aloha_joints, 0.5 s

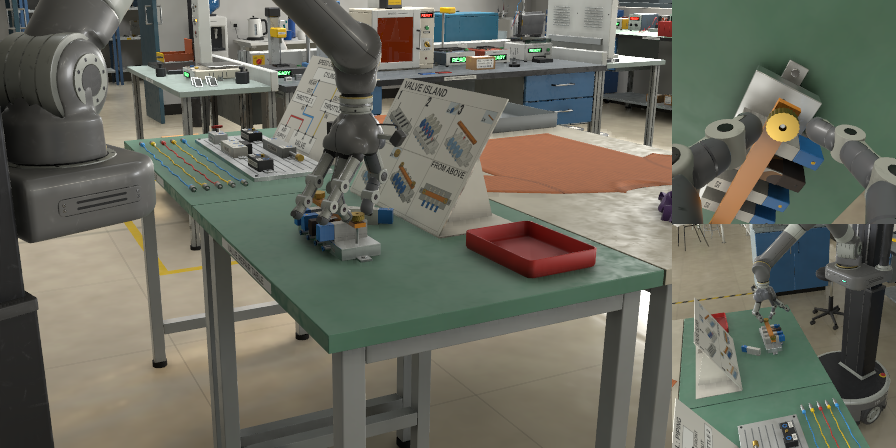R joints -27 44 -39 105 24 53 129, 598 -27 894, 0 0 -100, -100 -10 0, 35, tips 0 -30 175, 30 125 157, 0 28 178, -30 124 157. Torso joints 785. Camera -409 -1048 1289, 65 70 -29, 73 -69 -1
[-0.475, 0.774, -0.679, 1.824, 0.420, 0.920, 2.249, 0.23, 0.000, -0.030, 0.175, 0.030, 0.125, 0.157, 0.000, 0.028, 0.178, -0.030, 0.124, 0.157, 0.785]

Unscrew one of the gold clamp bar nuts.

[-0.615, 0.879, -0.885, 1.822, 0.587, 1.043, 2.923, 0.08, 0.000, -0.019, 0.175, 0.030, 0.124, 0.157, 0.000, 0.016, 0.178, -0.030, 0.124, 0.157, 0.785]
